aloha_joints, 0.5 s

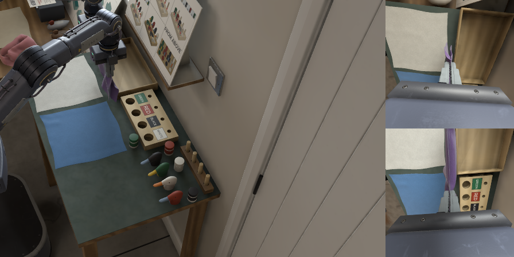R joints -17 49 8 55 -24 84 -58, 587 -65 170, 0 0 -100, 100 -9 0, 2. L joints -12 52 9 50 -26 86 -74, 611 106 169, 0 0 -100, 100 -9 0, 3. Torso joints 446. Base. Camera 94 -1199 1362, 40 50 -76, 85 -51 11
[-0.218, 0.899, 0.156, 0.866, -0.454, 1.509, -1.286, 0.03, -0.294, 0.864, 0.133, 0.967, -0.423, 1.462, -1.014, 0.02, 0.446, 0.000, 0.000, 0.000]

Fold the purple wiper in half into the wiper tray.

[-0.217, 0.901, 0.156, 0.863, -0.455, 1.510, -1.287, 0.05, -0.294, 0.866, 0.133, 0.965, -0.424, 1.463, -1.015, 0.01, 0.446, 0.001, 0.004, 0.001]
